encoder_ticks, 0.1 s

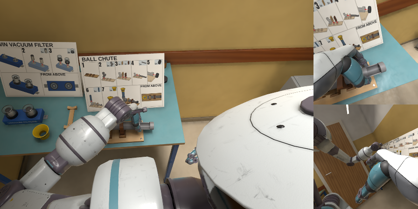R joints -26 35 -2 131 115 -66 -27, 187 -75 1005, -52 79 -32, 70 61 38, 119, tips 21 -14 152, 30 130 154, 6 130 154. L joints 26 48 -43 120 38 -72 58, 504 149 865, -23 -27 -94, -97 -1 24, 32, tips 22 -28 153, 30 -82 154, 6 -81 154. Torso joints 570. Base. Camera -41 171 1803, 57 -11 -81, -12 -99 5
1748,2449,2021,3543,3354,1300,1742,119,21,-14,152,30,130,154,6,130,154,2339,2591,1564,3411,2477,1228,2711,32,22,-28,153,30,-82,154,6,-81,154,570,0,0,2048

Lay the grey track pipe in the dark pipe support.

1748,2449,2021,3543,3354,1300,1742,119,21,-14,152,30,130,154,6,130,155,2337,2599,1568,3411,2483,1232,2707,18,23,-51,148,30,-69,151,7,-72,151,570,0,0,2048
